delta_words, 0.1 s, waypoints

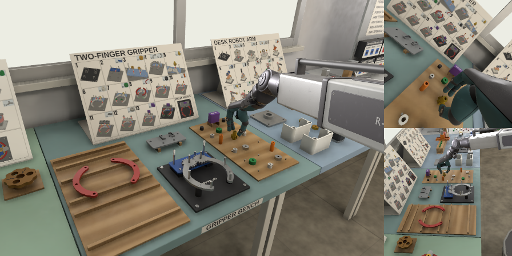R 170 472 868, -1 100 -1, -55 0 84, 27, tips 15 26 122, 23 68 123, 6 68 123, -9 32 78, -18 32 70. Base. Camera 510, 2 48 88, 100 -5 0

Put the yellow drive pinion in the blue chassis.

R down 6 close 1t500500500i500501500m500500500r500499499l500500501 B500500500
